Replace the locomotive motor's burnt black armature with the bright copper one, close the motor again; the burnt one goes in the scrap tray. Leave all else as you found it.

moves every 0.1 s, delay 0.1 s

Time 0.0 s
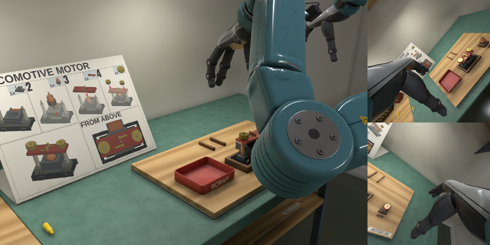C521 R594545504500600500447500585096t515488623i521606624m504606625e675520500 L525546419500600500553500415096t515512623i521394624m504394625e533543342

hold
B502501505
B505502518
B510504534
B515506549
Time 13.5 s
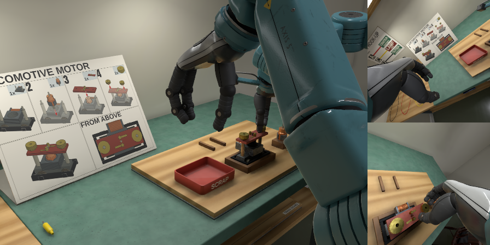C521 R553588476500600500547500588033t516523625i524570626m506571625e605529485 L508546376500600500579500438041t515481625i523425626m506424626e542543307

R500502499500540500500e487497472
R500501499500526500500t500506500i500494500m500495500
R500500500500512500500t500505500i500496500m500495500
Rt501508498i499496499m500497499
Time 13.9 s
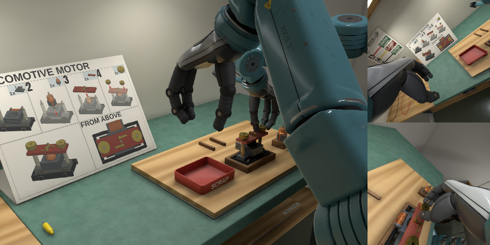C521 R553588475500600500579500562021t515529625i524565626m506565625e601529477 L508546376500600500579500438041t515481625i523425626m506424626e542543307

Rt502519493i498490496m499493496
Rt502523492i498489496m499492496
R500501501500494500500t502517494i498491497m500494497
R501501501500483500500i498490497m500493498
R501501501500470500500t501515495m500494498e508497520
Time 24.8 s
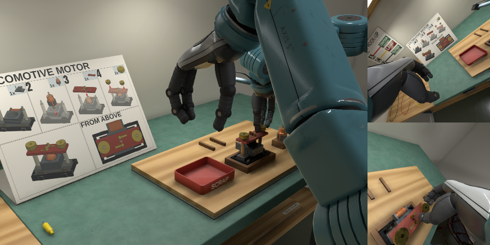C521 R553588476500600500566500575029t516525624i524568626m506569626e602528479 L508546377500600500579500438041t515481625i523425626m506424626e542543307

R500500500500514500500t499505500i500495500m500495500
Rt499502500i500498500m500499500
Rt500504499i499496499m500498499
Rt501511496i499493497m500494497
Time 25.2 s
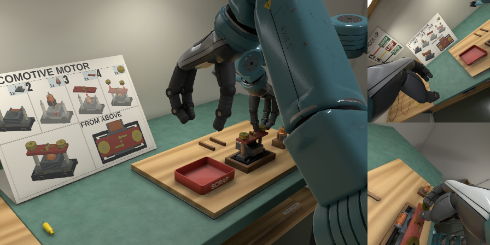C521 R553588476500600500579500561020t515529625i524564626m506564626e601529477 L508546377500600500579500438041t515481625i523425626m506424626e542543307

R500501500500496500500t502514495i499492497m500493496
R500501500500486500500t501511497i499494498m500495498
R500501500500473500500t501512497i499493498m500494498
R500501500500458500500e513498527
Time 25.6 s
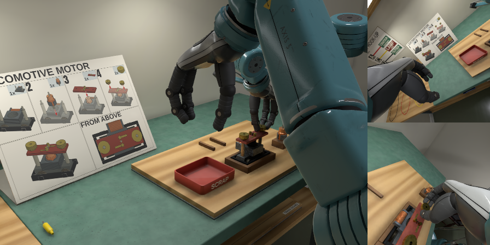C521 R553588475500600500564500576017t516530624i524563625m506563625e603527480 L508546376500600500579500438041t515481625i523425626m506424626e542543307

R500501500500448500500t501513496i499492498e518503534
R500501501500444500500t501515496i499491498m499493498
R499500500500444500500t501517494i498490497m499492497
R499501500500444500500t501518494i498491497
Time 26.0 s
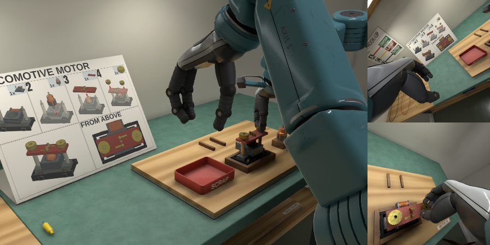C521 R554588476500600500500500600017t516530624i524562625m506562625e609527491 L508546376500600500579500438041t515481625i523425626m506424626e542543307

R500501500499443500500m500492497
R500500500499443500500e537489535
R500501500499444500500
R500501500500444500500
